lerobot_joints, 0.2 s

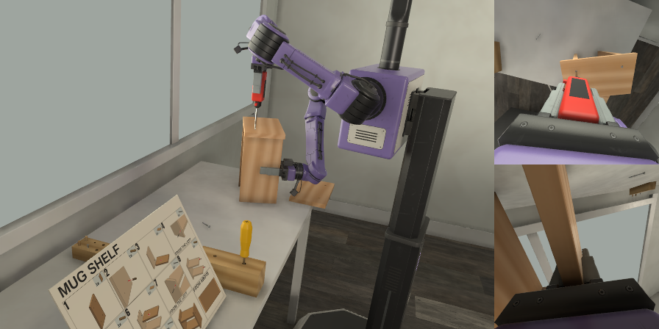R joints 79 5 30 102 -73 110 -72, 446 23 903, 85 53 1, -53 85 0, 22. L joints 120 24 80 90 80 113 43, 483 47 1216, 1 0 -100, 27 -96 1, 46. Torso joints 845. Base. Camera -218 1367 1458, 45 -82 -34, -86 -50 7
{"right_j1.pos": 79.3, "right_j2.pos": 4.8, "right_j3.pos": 29.7, "right_j4.pos": 101.8, "right_j5.pos": -72.7, "right_j6.pos": 110.2, "right_j7.pos": -72.0, "right_grip.pos": 24, "left_j1.pos": 120.2, "left_j2.pos": 23.6, "left_j3.pos": 79.5, "left_j4.pos": 89.6, "left_j5.pos": 80.0, "left_j6.pos": 112.5, "left_j7.pos": 42.9, "left_grip.pos": 49, "t1.pos": 844.9, "forward.pos": 0.0, "left.pos": 0.0, "turn_left.pos": 0.0}

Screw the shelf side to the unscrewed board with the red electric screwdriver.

{"right_j1.pos": 79.6, "right_j2.pos": 4.8, "right_j3.pos": 29.5, "right_j4.pos": 101.8, "right_j5.pos": -72.5, "right_j6.pos": 109.5, "right_j7.pos": -71.2, "right_grip.pos": 0, "left_j1.pos": 119.5, "left_j2.pos": 23.5, "left_j3.pos": 79.2, "left_j4.pos": 89.5, "left_j5.pos": 80.1, "left_j6.pos": 112.1, "left_j7.pos": 42.0, "left_grip.pos": 38, "t1.pos": 844.3, "forward.pos": -0.1, "left.pos": 0.0, "turn_left.pos": 0.0}
